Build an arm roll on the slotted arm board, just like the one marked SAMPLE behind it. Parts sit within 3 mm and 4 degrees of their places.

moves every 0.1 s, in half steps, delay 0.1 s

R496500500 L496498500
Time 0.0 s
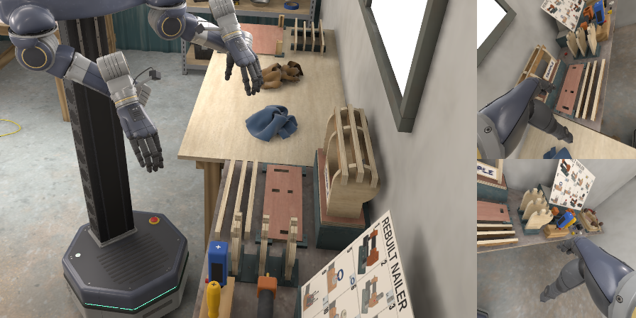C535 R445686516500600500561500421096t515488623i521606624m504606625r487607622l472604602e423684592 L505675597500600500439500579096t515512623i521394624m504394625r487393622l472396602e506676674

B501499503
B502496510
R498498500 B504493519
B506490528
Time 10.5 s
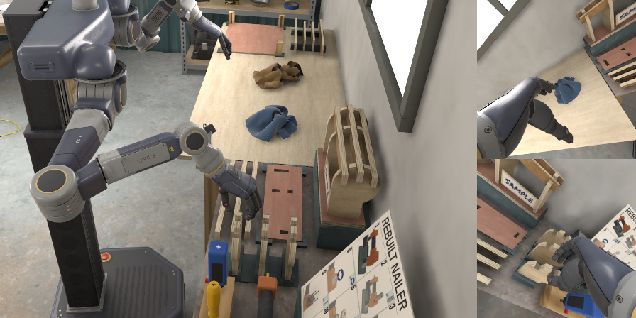C535 R506701482500600500599500489031t515523624i521569625m504569625r488570622l472572609e411662446 L482675648500600500400500491096t515512623i521394624m504394625r487393622l472396602e418676690

hold
R498504498t500503500i500497500m500496500r500496500l500496500
R500538498t500505500i500495500m500495500r500495500l500495500
R502570500t500505500i500495500m500495500r500495500l500495500e493534511
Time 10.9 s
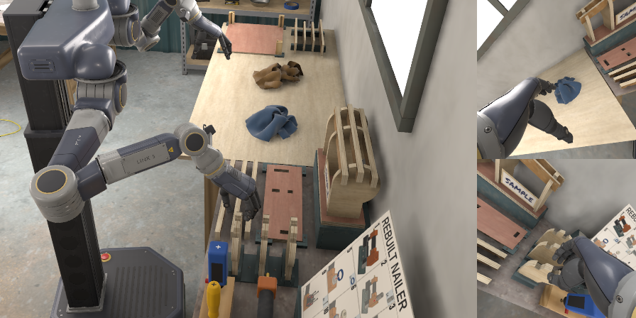C535 R506703482500600500599500489026t515526624i521568625m504567625r488568622l472570609e411662446 L482675648500600500400500491096t515512623i521394624m504394625r487393622l472396602e418676690

R500566500t500505500i500496500m500495500r500495500l500495500
R498544500t500504500i500495500m500495500r500495500l500495500
R498522500t500504500i500495500m500495500r500495500l501495500
Rt500504500i500495500m500495500r500495500l501495500
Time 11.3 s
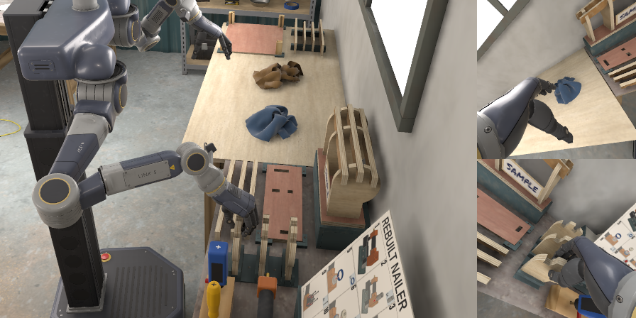C535 R506715482500600500599500489015t515532625i521561625m504561626r488561622l472563609e410669449 L482675648500600500400500491096t515512623i521394624m504394625r487393622l472396602e418676690

Rt499500500i500495500m500499500r500495500l500495500
Rt500502499i500498500m500499499r500494500l500495500
Rt501511497i500497499m500497499r500498499l500496500
Rt502520494i500494497m500495498r500497499
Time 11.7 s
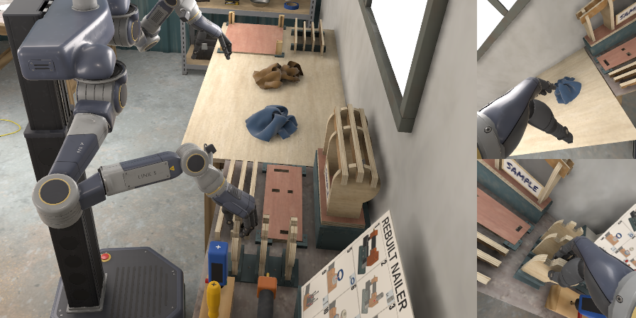C535 R506715482500600500599500489013t515530625i521558626m504558625r487557623l472557609e409670449 L482675648500600500400500491096t515512623i521394624m504394625r487393622l472396602e418676690

Rt502525491i499491496m500494498r500497499
hold
Ri499490496m500494497r501496498l501498499
Rr501495498
hold
Rr501496499l500499500
hold
R498496500
R498480500
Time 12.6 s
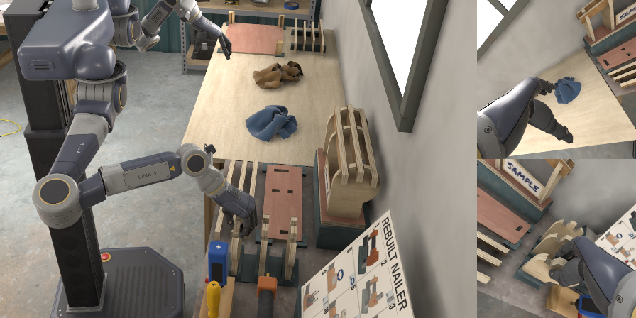C535 R506716482500600500599500490010t515533624i520558625m503558625r488557622l472557609e409670449 L482675648500600500400500491096t515512623i521394624m504394625r487393622l472396602e418676690

R498462500
R498444500
R498434500e513462487
R498444502e513464489
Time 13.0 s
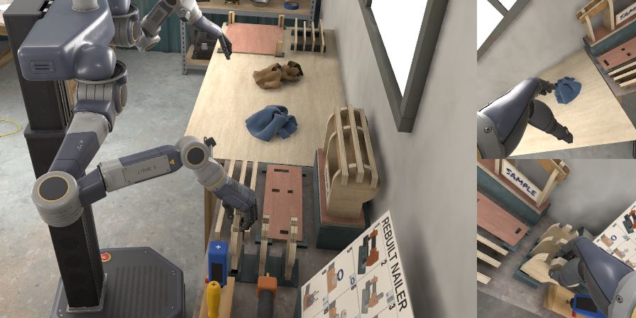C535 R506708482500600500599500489010t516533624i520558625m503558625r488557622l472556609e410666447 L482675648500600500400500491096t515512623i521394624m504394625r487393622l472396602e418676690

R498464502
R498482500
Rt500521492i500488496l500499500
hold
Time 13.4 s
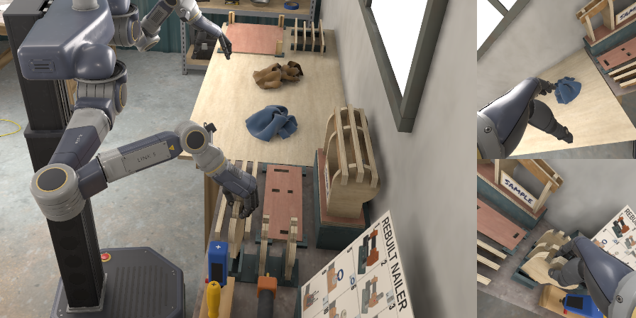C535 R506700482500600500599500489010t517534624i520559625m503557625r488556622l472555609e412661446 L482675648500600500400500491096t515512623i521394624m504394625r487393622l472396602e418676690

hold
R487482509500488500500
R476466520500474500500
R468462541500460500500
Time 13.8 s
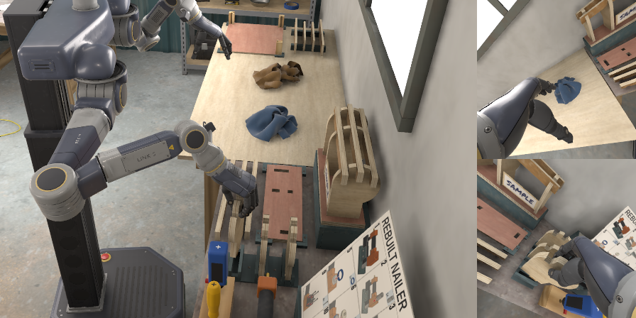C535 R505699483500600500600500493010t517534624i521559625m503557625r488556622l472555609e411660446 L482675648500600500400500491096t515512623i521394624m504394625r487393622l472396602e418676690

R468468561500450500500t499521492m501493497r500497498l500499500
R488480567500444498500e522490496
R514492565500442500500
R535500555500444500500
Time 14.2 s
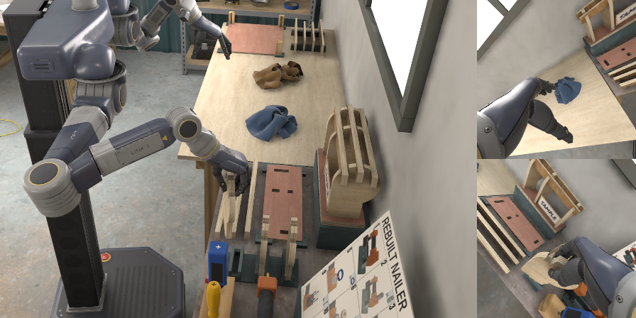C535 R500692494501600500596499529010t516534624i521559625m504557625r488555621l472554609e411657445 L481675648500600500400500491096t515512623i521394624m504394625r487393622l472396602e418676690

R548506546502444500500
R554510537502444500500
R553510531500444498500
R555512527500444498500t498521492r500498499e588506520
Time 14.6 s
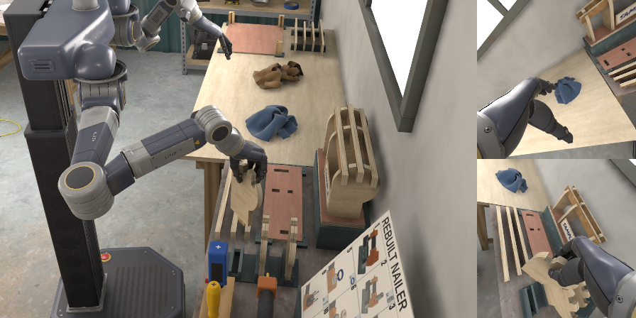C535 R511694505500600501574500567010t516534624i521559625m504557625r488555621l472554609e429659445 L482675648500600500400500491096t515512623i521394624m504394625r487393622l472396602e418676690

R559516525500444498500e593502527
R562520522500444498500e596506537
R564526522502442498500e595506545
R568536518502442498500
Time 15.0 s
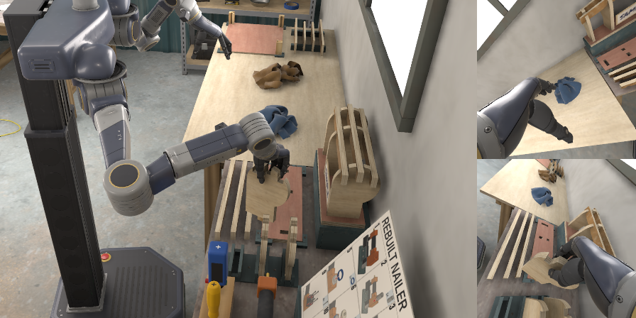C535 R524698510500600501539499592010t516534624i521559625m504557625r487556621l472554609e449661451 L482675648500600500400500491096t515512623i521394624m504394625r487393622l472396602e417676690

R566544516500448498500
R547548512498462498500
R527544506500478498500
R510528501500490498500
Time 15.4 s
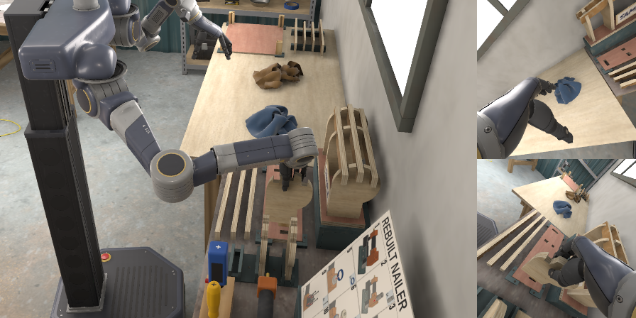C535 R538707514500600502502498600010t516534624i521559625m504557625r487556621l472554609e469662464 L482675648500600500400500491096t515512623i521394624m504394625r487393622l472396602e417676690

R502514498t497521492
R500504498
hold
hold
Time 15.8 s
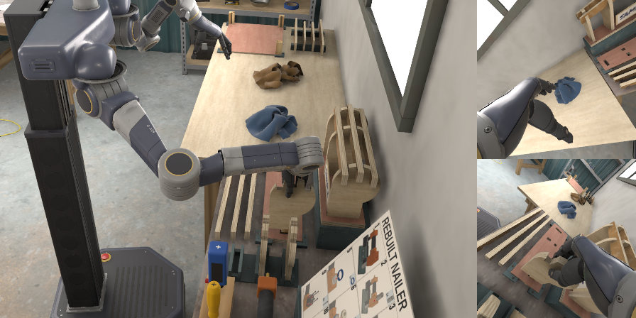C535 R540712514500600502497498600010t516534624i521559625m504557625r487556621l472554609e471664467 L481675648500600500400500491096t515512623i521394624m504394625r487393622l472396602e417676690

R498498500
hold
R498500500500502502500
R498502502500502504500
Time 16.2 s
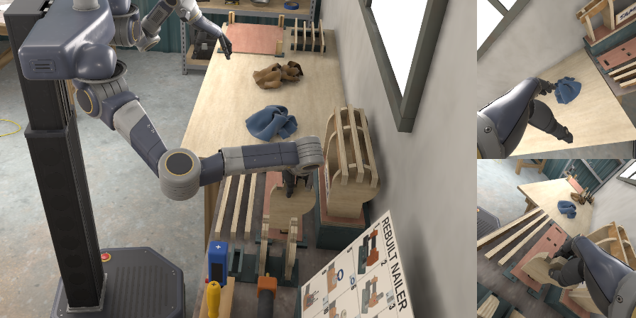C535 R540712514501600502497498600010t516534624i521559625m504557625r487556621l472554609e471664467 L482675648500600500400500491096t515512623i521394624m504394625r487393622l472396602e417676690

R498504502
hold
R498504498
R496508498
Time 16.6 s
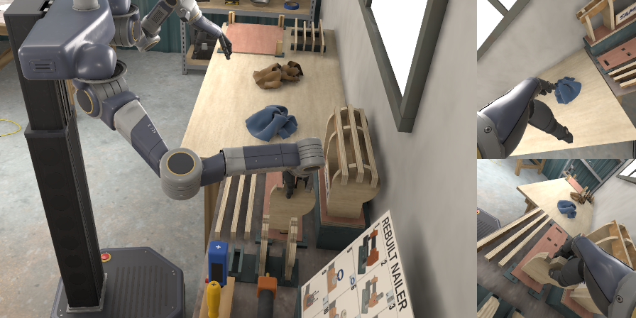C535 R540713515499600502498498600010t516534624i521559625m504557625r487556621l472554609e472664467 L482675648500600500400500491096t515512623i521394624m504394625r487393622l472396602e417676690

R496510500t496521492
R498508500
R498508500e504496502
R498508500
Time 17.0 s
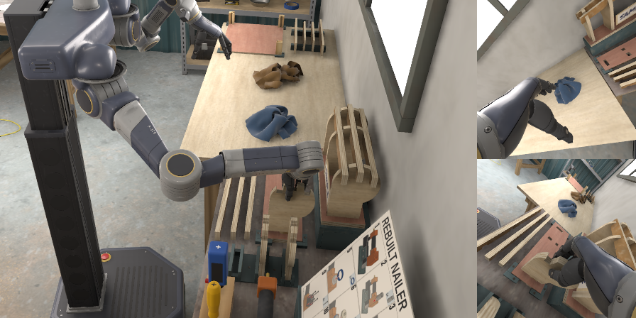C535 R540715515499600502498498600010t515534624i521559625m504557625r487556621l472554609e471665468 L482675648500600500400500491096t515512623i521394624m504394625r487393622l472396602e417676690

R498508500
R498508500
hold
hold
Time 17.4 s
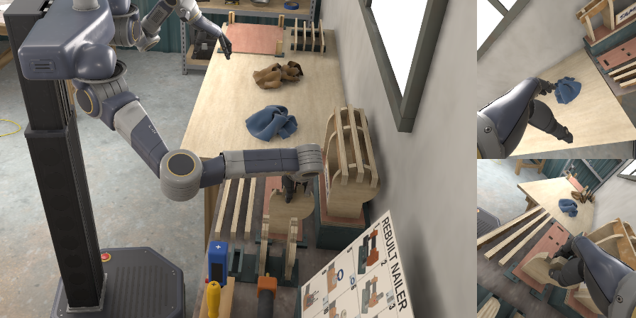C535 R540717515499600502498498600010t515534624i521559625m504557625r487556621l472554609e471665468 L482675648500600500400500491096t515512623i521394624m504394625r487393622l472396602e417676690

hold
Rt497516495i500491497m501495498r500499500
Rt499505498i500497499m500498499
R498500498t500499500i500501500m500501500r500501500l500501500
Rt500498500i500502500m500502500r500502500l500502500
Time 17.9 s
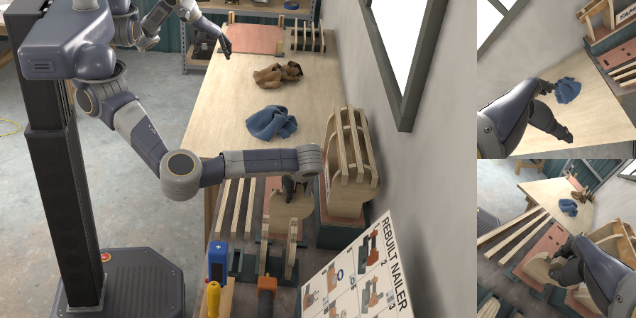C535 R540717515499600502498498600011t516532624i521559625m504557625r487556622l472554609e472665468 L482675649500600500400500491096t515512623i521394624m504394625r487393622l472396602e417676690

R498498500t500498500i500504500m500504500r500504500l500504500
R498490500t500496500i500504500m500504500r500505500l500505500
R498472500t499492500i500508500m500509500r500509500l499514500
R496452498500504500500t499494500m500508500r500510500
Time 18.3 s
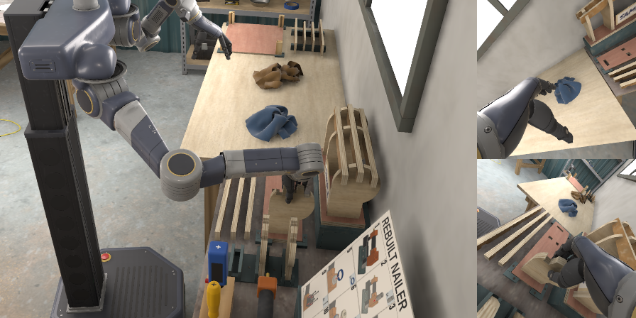C535 R540716515499600502498498600019t516529624i521564625m504562625r487561622l472559609e472665468 L482675648500600500400500491096t515512623i521394624m504394625r487393622l472396602e417676690

R493434495500516500500l500510500
R491426487498530500500e475470466
R486440475500542500500e458476456
R481460464500552500500e445488453
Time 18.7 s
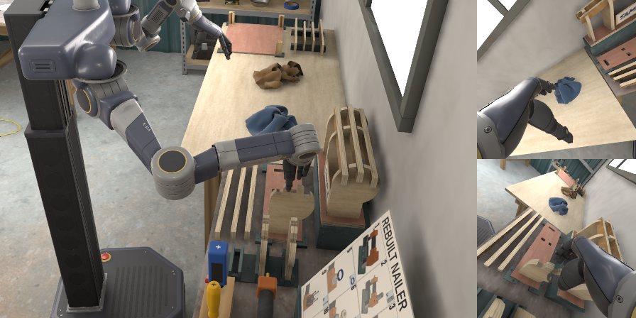C535 R539702513499600501515499599030t515524624i521569625m504569625r487570622l472571609e468660463 L482675649500600500400500491096t515512623i521394624m504394625r487393622l472396602e417676690

R480474460500556500500e438496456
R480482460500556500500e438496462
R480486462500556500500e443492467
R481488464500556500500e441488469
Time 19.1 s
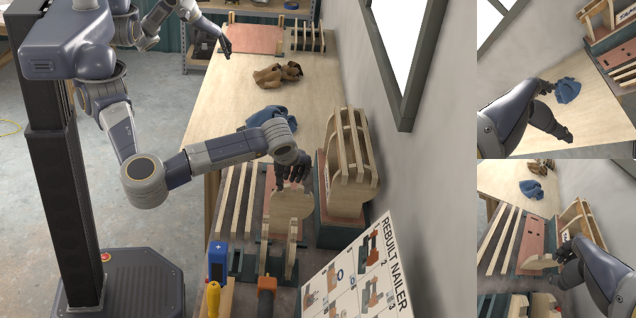C535 R535696504500600501554499584031t515524624i521569625m504569625r487570622l472572609e455658453 L482675648500600500400500491096t515512623i521394624m504394625r487393622l472396602e417676690

R479492464500556500500
R479492464498554500500
R480494462498556500500
R480496460500556500500e456476484
